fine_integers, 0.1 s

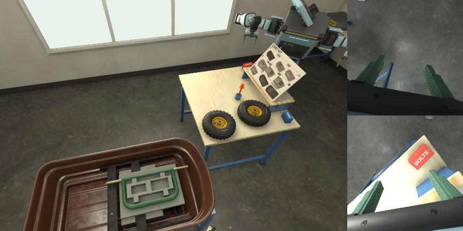R 371 -396 271, -1 1 -100, -21 98 1, 88. L 371 393 272, 0 -1 -100, 21 98 -1, 76. Base. Camera 2200 -213 1227, -56 -30 -77, -48 88 0
37121,-39623,27132,3302,-31119,-112,8807,37104,39277,27188,3236,31223,-88,7615,0,0,0

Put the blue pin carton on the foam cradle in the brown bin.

37048,-39674,27140,3329,-31136,-129,8807,37034,39227,27236,3235,31214,-72,7615,407,481,17
